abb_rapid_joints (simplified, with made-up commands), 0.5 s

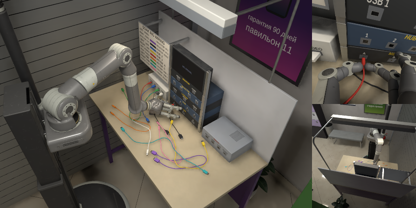R joints -31 76 -3 101 42 -73 104, 705 245 43, 91 13 -41, 20 -97 14, 3, tips 0 -15 158, 30 94 176, 0 11 161, -30 95 177. Torso joints 953. Camera 146 -994 1338, 25 68 -69, 94 -35 0
MoveAbsJ [-31.1,75.8,-3.2,101.0,42.0,-73.0,103.6], v10, fine, tool0;
g_MoveTo 3.0;
Set_thumb [0.0,-15.2,157.6];
Set_index [30.3,94.3,176.0];
Set_middle [0.0,11.1,160.8];
Set_ring [-30.3,94.7,176.6];
Set_torso [952.9];

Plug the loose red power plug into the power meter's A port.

MoveAbsJ [-30.8,76.5,-3.1,99.8,41.9,-73.5,104.0], v10, fine, tool0;
g_MoveTo 0.2;
Set_thumb [0.0,-6.3,152.6];
Set_index [30.3,94.4,175.9];
Set_middle [0.0,-2.9,152.9];
Set_ring [-30.3,93.8,176.6];
